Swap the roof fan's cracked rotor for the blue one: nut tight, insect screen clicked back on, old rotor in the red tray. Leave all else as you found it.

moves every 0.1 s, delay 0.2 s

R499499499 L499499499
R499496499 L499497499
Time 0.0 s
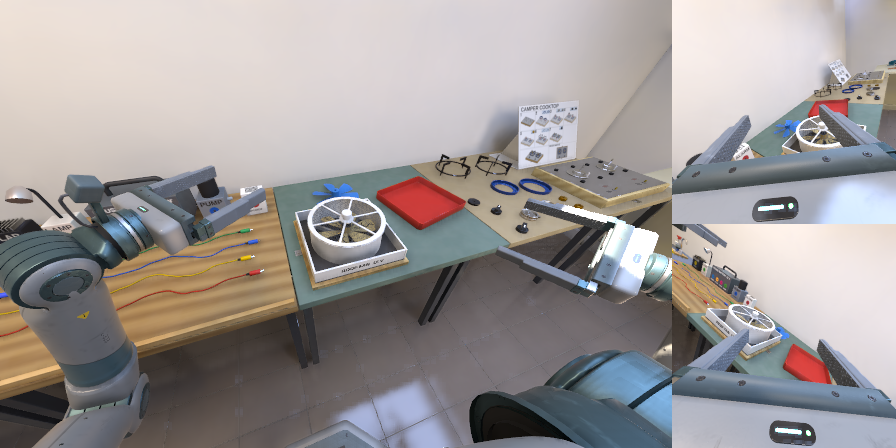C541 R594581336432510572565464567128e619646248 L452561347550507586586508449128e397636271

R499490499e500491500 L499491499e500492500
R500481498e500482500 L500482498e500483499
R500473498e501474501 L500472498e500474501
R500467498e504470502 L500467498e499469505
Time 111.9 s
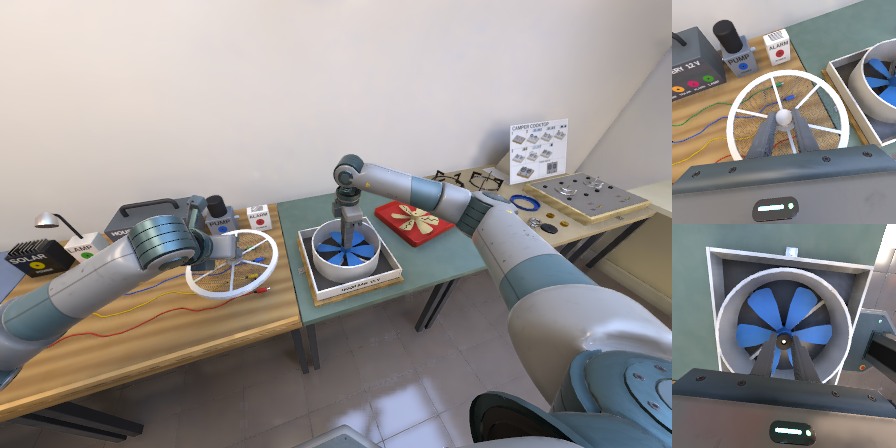C541 R511641381500600500526500404027e588585348 L431619351495578562600500509031e365597273

R500499499500514500500
R500499499500513500500
hold
hold
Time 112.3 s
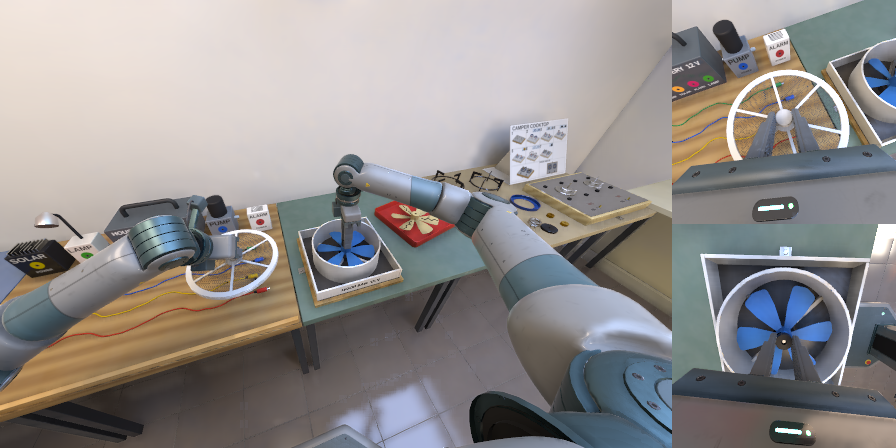C541 R511641381500600500517500401028e588585348 L431619351495578562600500509031e365597273

hold
hold
R501499499500502500522
hold
hold
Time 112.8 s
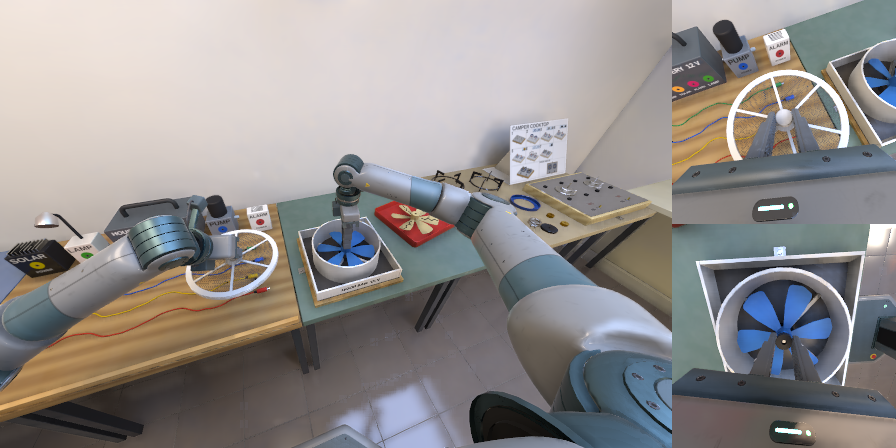C541 R511641381500600500512499401028e588585348 L431619351495578562600500509031e365597273

R500499499
R500493499 L505499501500501500500
R500483499 L514498504500502500500
R501468499501496500500 L528498510500505500500
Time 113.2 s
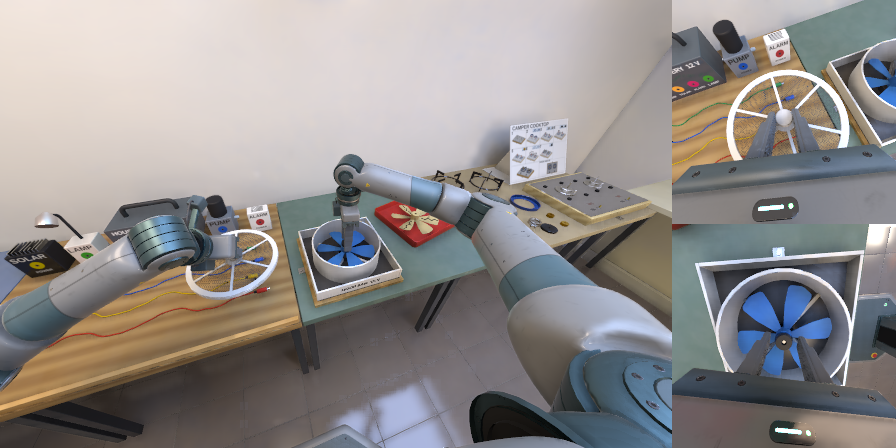C541 R511641381500600499510499401050e588585348 L431619351495578562600500509031e365597273

R503455501501490500500e502470506 L542497515500507500500
R511453506502485500500e506461506 L552497519500509500500
R523463512504482498500e513465502 L558497521501510500500
R537478520507482496500 L561497522501510500500
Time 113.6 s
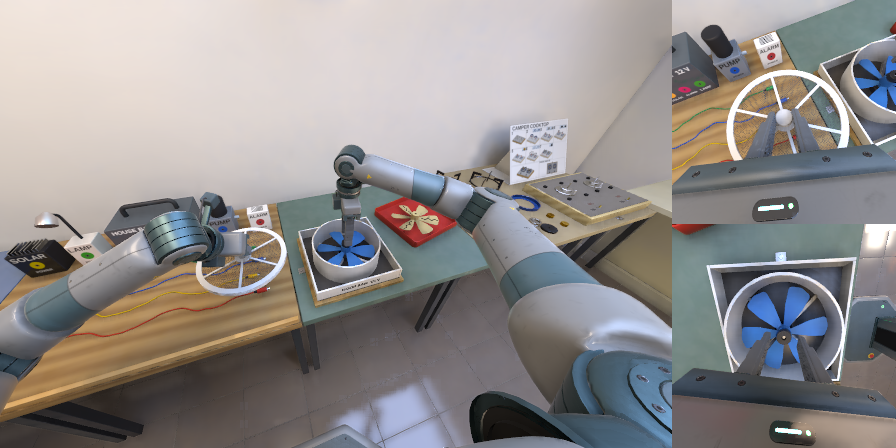C541 R512632381500600500514500401050e588581349 L438619355497579562600500504031e370598279

R548490526509481494500 L562497522501510500500
R556496531510482493500 L562497522500510500500
R559499533510481493500 L561497522500510500500
R559500534511482493500 L560497522501510499500
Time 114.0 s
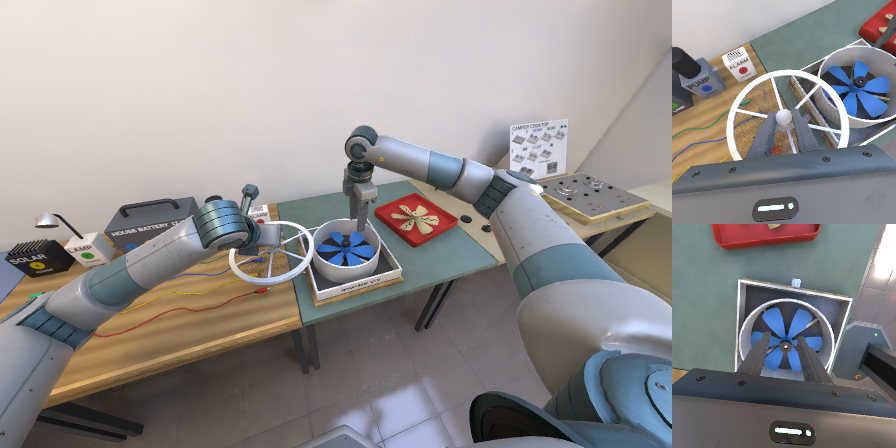C541 R522623387503600507535506406050e596571348 L459619362504579562600500493031e383598291

R559500534511481493500 L560497521501511499500
R558500534512481493500 L560497521501511499500
R558499534512481493500 L560496521501511500500
R558499534511482493500 L559497521501510500500
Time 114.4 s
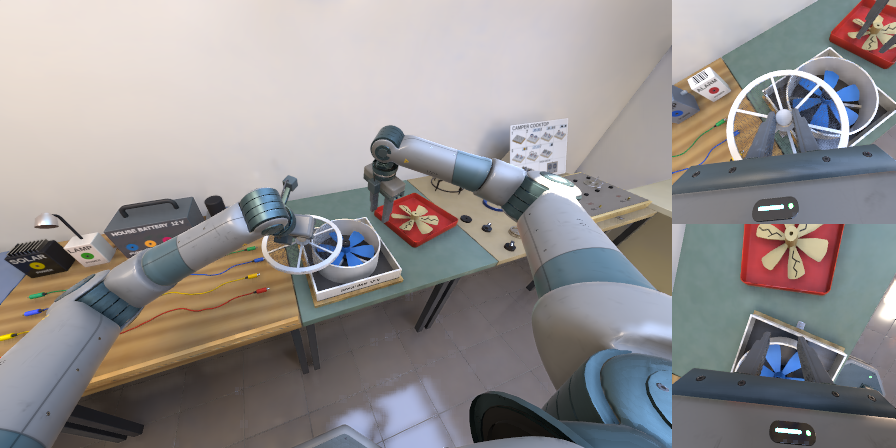C541 R542623399508598520555513418050e608569342 L479619370512579561598500481031e398596301

R558499534511482493500 L557498520501510500500
R557499533511482493500 L549504517500509499500
R555499532511482493500 L537512513
R549498529510484494500 L522519507501504499500
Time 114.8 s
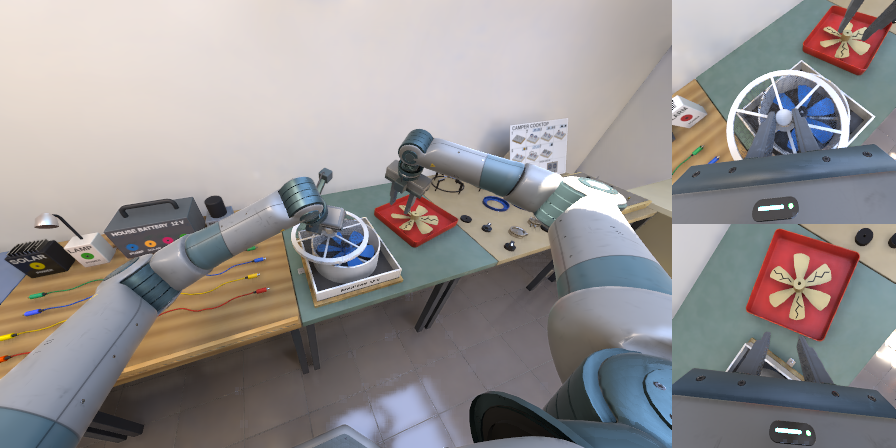C541 R562624411510593534573517434050e620569334 L500618378519579559595501469031e413594308

R539498523509487495500 L511522503
R526498515506491497500 L503519500
R513498507504495498500 L500511499
hold
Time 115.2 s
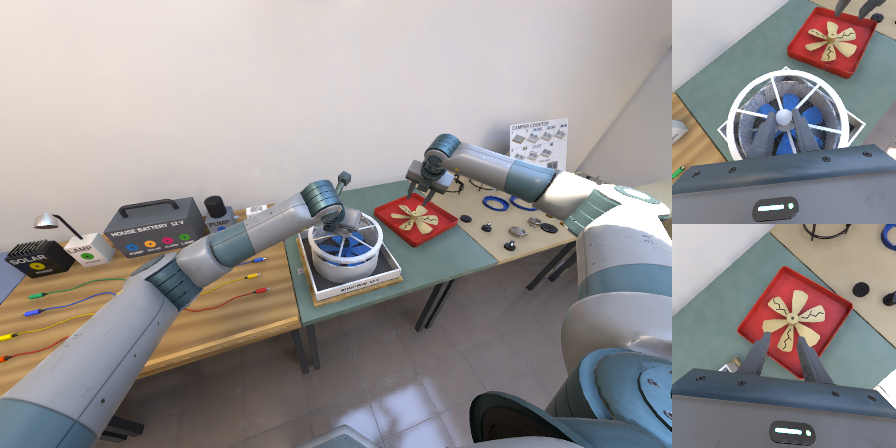C541 R579624421508588546586518451050e629568326 L510624382523578558593500463031e420596309

hold
hold
hold
hold
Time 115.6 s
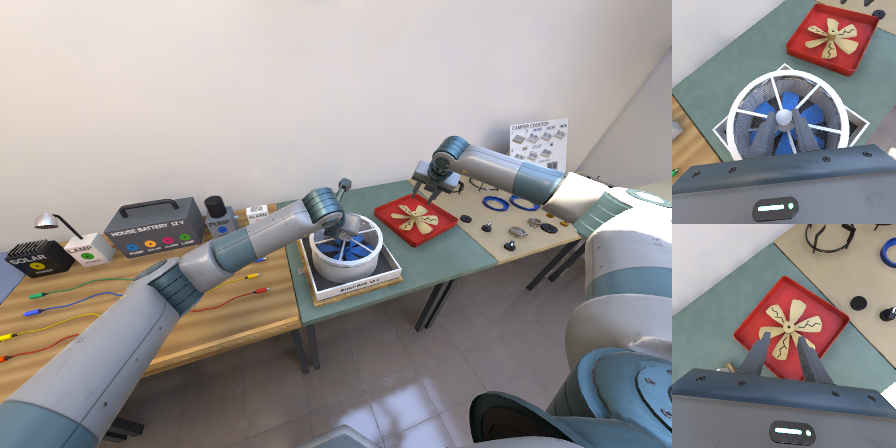C541 R583624424507586550588518456050e632568324 L510627382523578558593500463031e420598308

hold
R498498498 L498497498
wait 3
L500499499
hold
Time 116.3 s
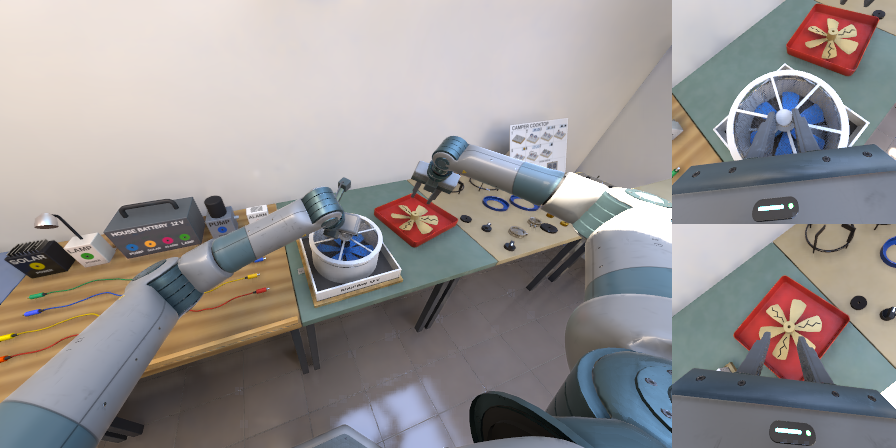C541 R583624423507586550588518456050e632568324 L510626382523578558593500463031e420598308

hold
L499503499499500500500
L499507499498500500500
L499510499
L500510499
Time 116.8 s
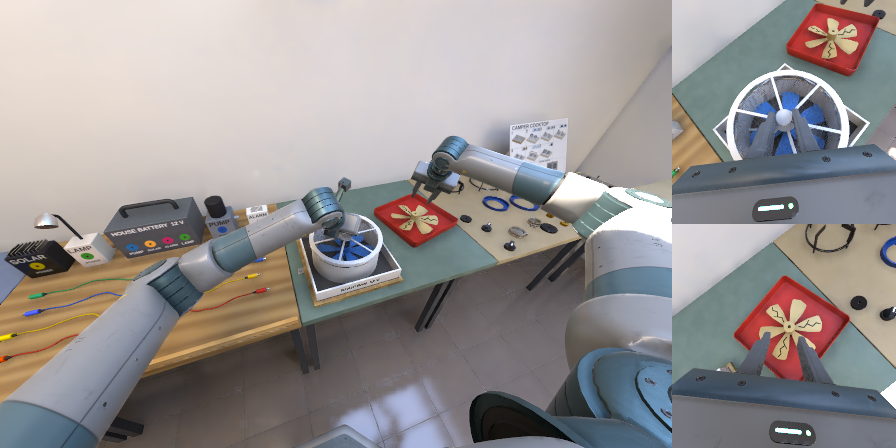C541 R583624423507586550588518456050e631568324 L510627382523578558593500463031e420598308

L500509499
L499509499
L499508498
L499511498
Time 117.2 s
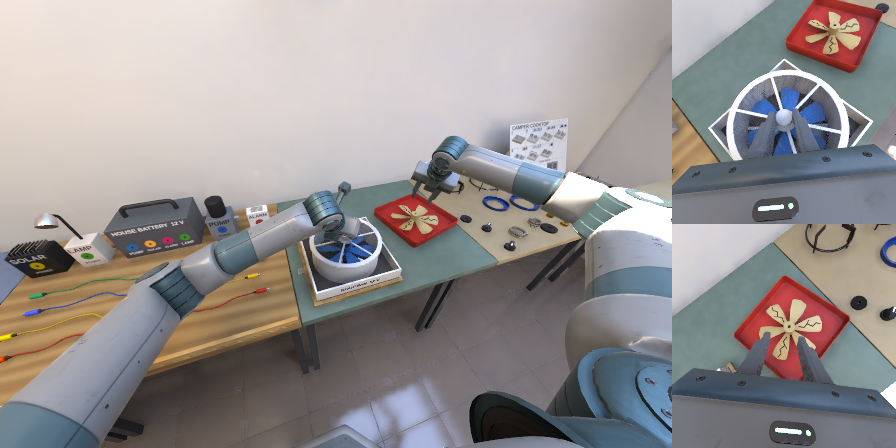C541 R583624423507586550588518456050e631568324 L510631382523579557593499463031e421599308

L499514498
L499517498
L499518498
hold
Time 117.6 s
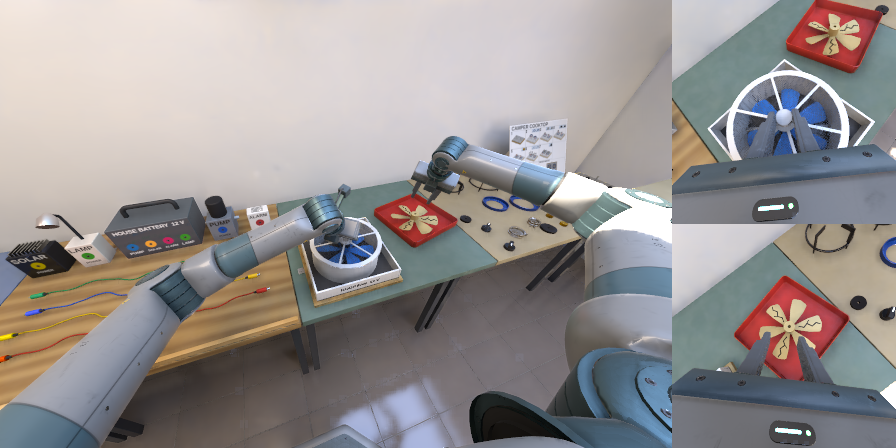C541 R583624424507586550588518456050e631569325 L510631383523578558593500463031e420601308

hold
L499521498
L499523498
L499524498
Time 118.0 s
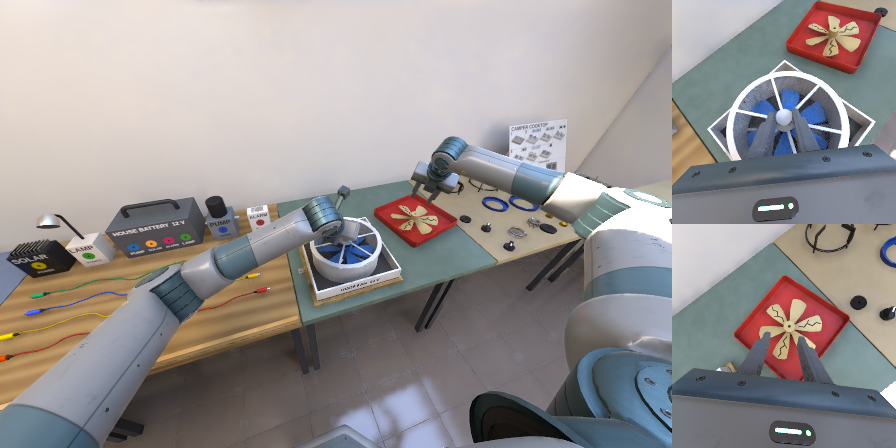C540 R583624424507586550588518456050e631569326 L510632383524577559593500463031e420601308

hold
hold
L499519498496500502490
L499519498496500502490
L499519498496500502490
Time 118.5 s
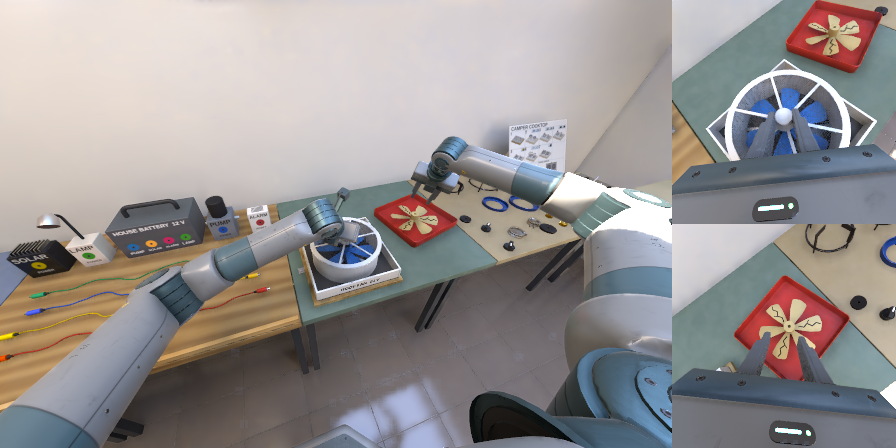C540 R583624424507586550588518456050e631569326 L510633383524577560593500463031e420602308

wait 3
L499513498
L499507498
L499502498
L500497498
L500495498
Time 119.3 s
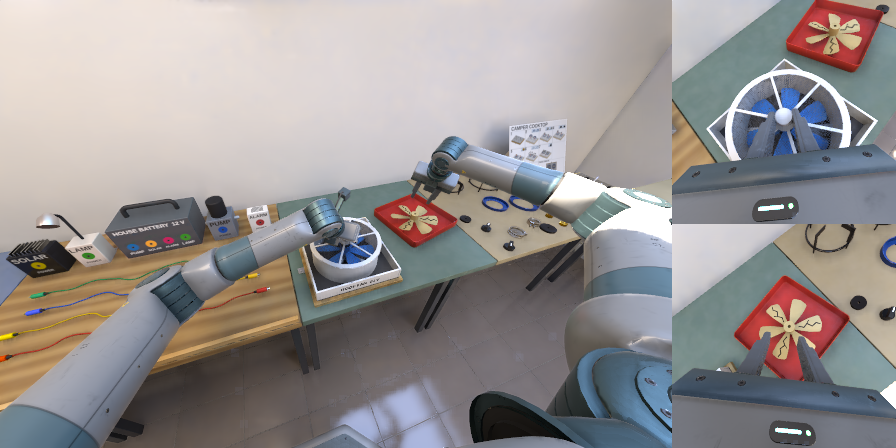C541 R583624424507586550588518456050e631569325 L510633383523577559593501463031e420602308

hold
hold
hold
hold
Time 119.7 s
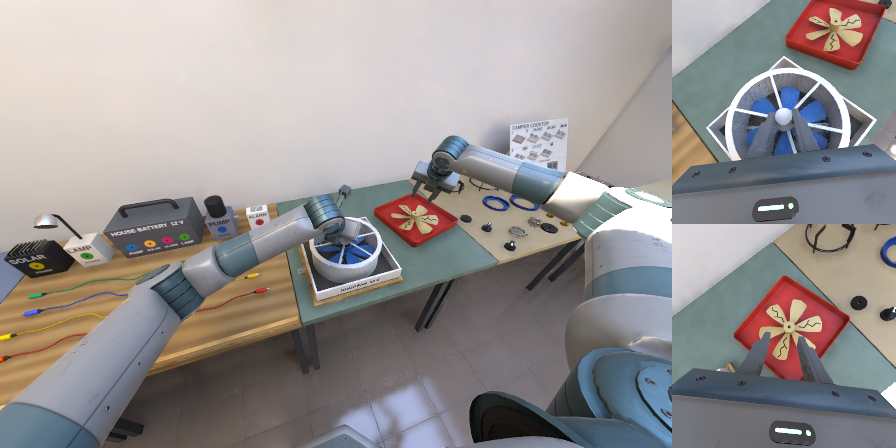C541 R583624423507586550588518456050e631568324 L510632382522579556593500463031e421600307

hold
L499497498500500499526
L499496498
L499488498
L498481498500499500500
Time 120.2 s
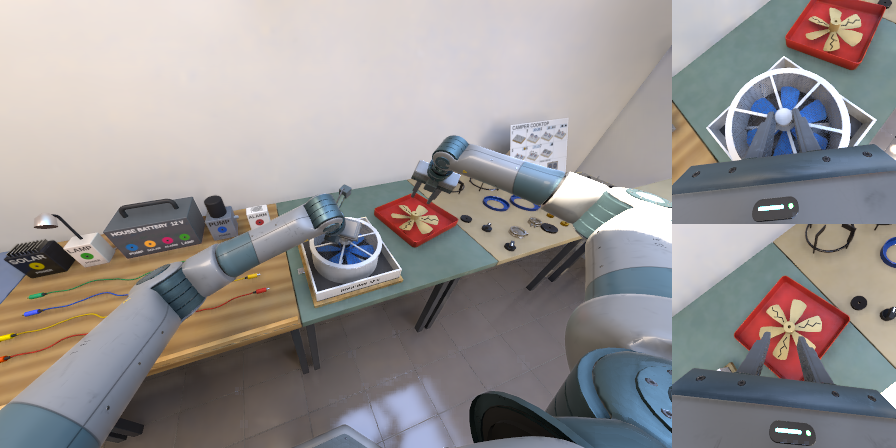C541 R583624423507586550588518456050e632568324 L510632382523579556593500463048e421600307

L494466498
L487456495
L473455490
L460459486
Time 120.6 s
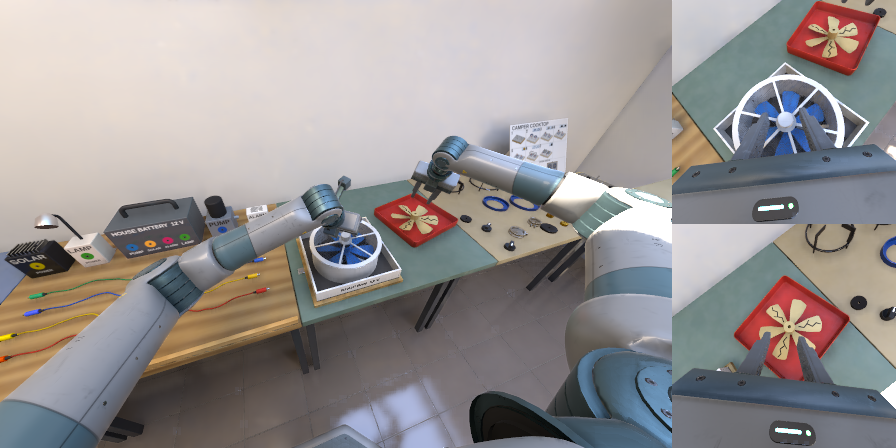C541 R583624423507586550588518456050e631568324 L509624381523579557593500463057e420597309

L452465484
L451470484
L459476486
R500499499 L470482489
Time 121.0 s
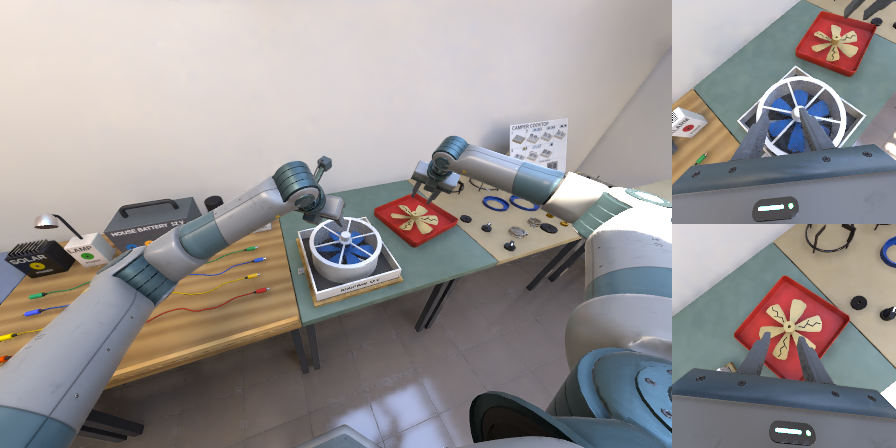C541 R583624424507586550588518456050e632568324 L496611377523579557593500463057e411590308

L482489493
hold
hold
L499499498
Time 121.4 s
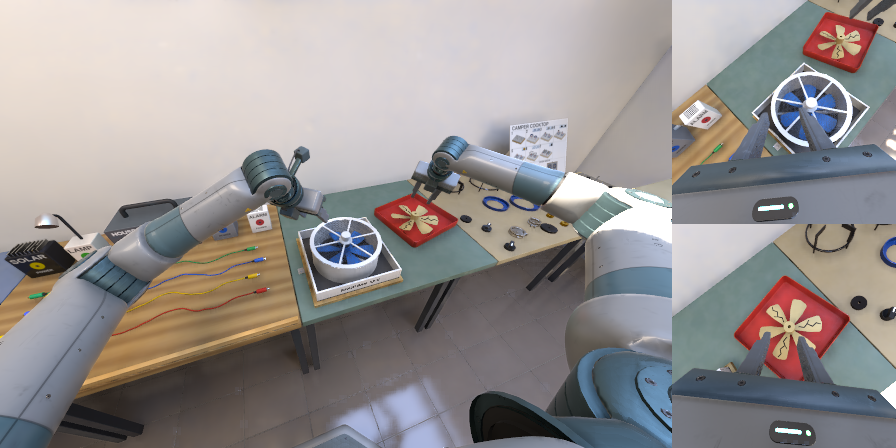C541 R583624424507586550588518456050e632568324 L487605374523579557593500463057e401587306

hold
hold
hold
hold
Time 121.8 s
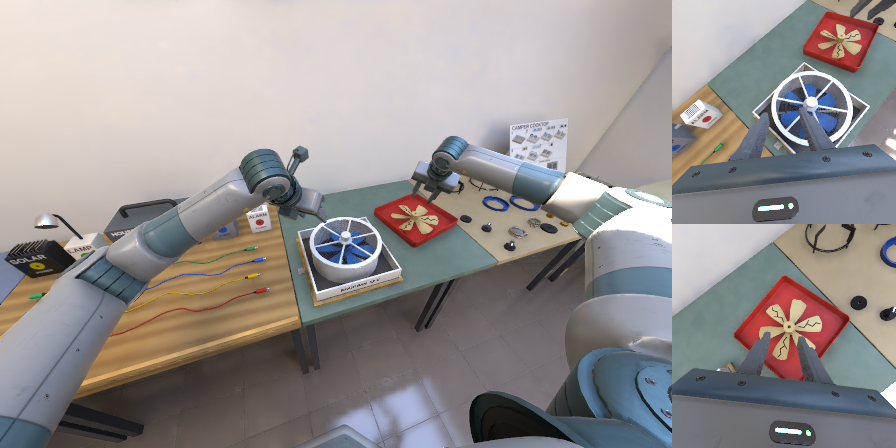C541 R583624424507586550588518456050e632568324 L486605374523579557593500463057e400587305

hold
hold
hold
hold
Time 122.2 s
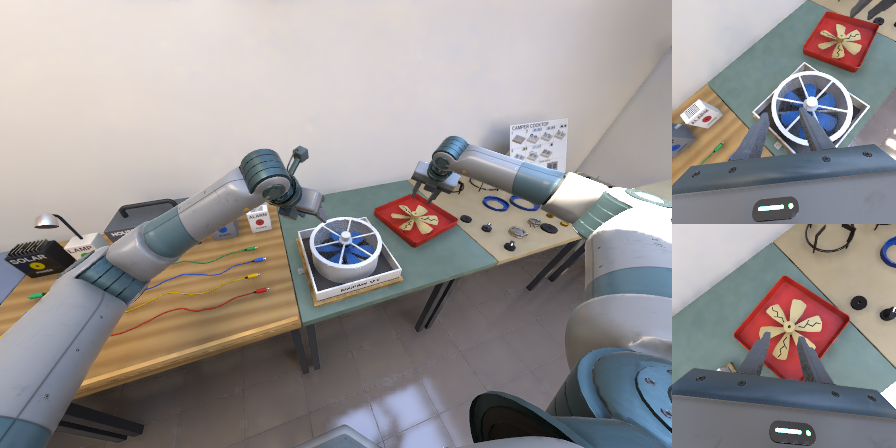C541 R583624424507586550588518456050e632568324 L486605374522579557593500463057e400587305

done
